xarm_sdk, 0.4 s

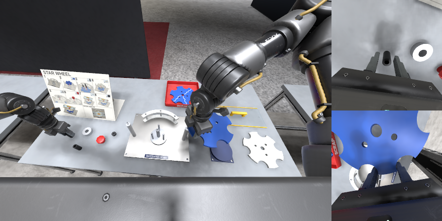R 336 -118 195, 0 0 -100, -95 -31 0, 51. L 395 583 20, 0 0 -100, -8 -100 0, 40. Base. Head 0 54. Camera 123 0 639, 58 0 -81, 0 -100 0
right.set_servo_cartesian([336.2, -118.2, 195.1, -179.8, 0.2, -72.2])
right.set_gripper_position(398)
left.set_servo_cartesian([395.3, 582.6, 19.9, 180.0, 0.1, -4.9])
left.set_gripper_position(311)
base.move(0.0, 0.0, 0.0)
head.move(-0.1, 54.3)

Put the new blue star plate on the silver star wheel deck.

right.set_servo_cartesian([313.8, -15.3, 202.1, -179.9, 0.2, -30.8])
right.set_gripper_position(321)
left.set_servo_cartesian([395.2, 582.7, 19.8, 180.0, 0.1, -4.8])
